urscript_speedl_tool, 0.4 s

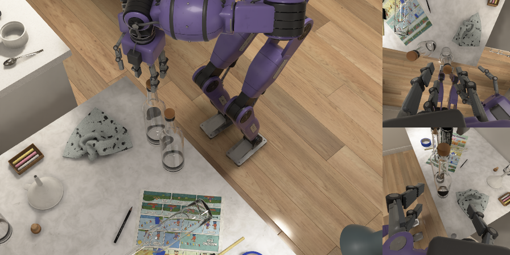R -162 1266 992, 12 73 -68, -99 8 -9, 112. L -128 1155 871, 0 100 0, -90 0 43, 52. Camera 1526, -1 86 52, 100 1 0

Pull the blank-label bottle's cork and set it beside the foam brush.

speedl(in_tool([-0.032, -0.014, 0.083, 0.20, 0.30, -0.43]), a=5) # right
rq_move(32) # right
speedl(in_tool([0.000, 0.000, 0.000, 0.00, 0.00, 0.00]), a=5) # left
rq_move(150) # left
